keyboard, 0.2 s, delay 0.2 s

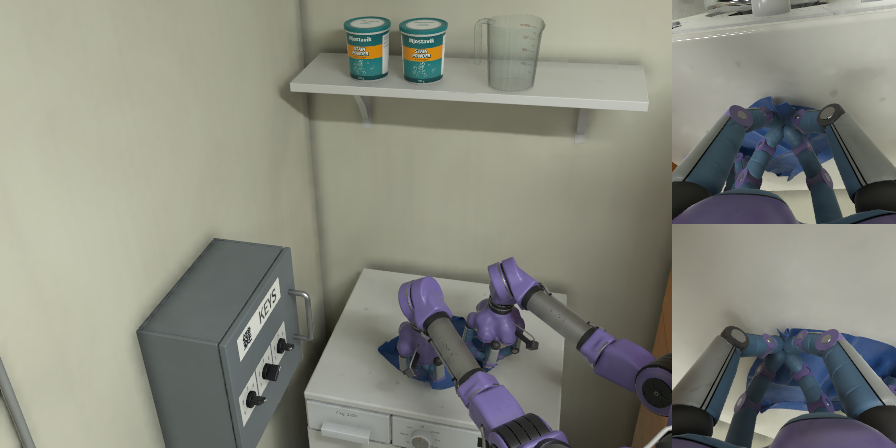R 308 1220 1360, -10 99 13, -99 -12 12, 6, tips 0 -14 174, 11 1 173, 0 12 172, -9 -1 171. L 156 1194 1297, 9 97 22, -92 17 -36, 5, tips 0 14 176, 12 -1 174, 0 -11 175, -10 1 174. Camera 2087, -3 51 86, 100 6 0

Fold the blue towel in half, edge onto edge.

R> r11 w3 j1 thumb 0 1 0 index -1 0 0 ring 1 0 0 L> x5
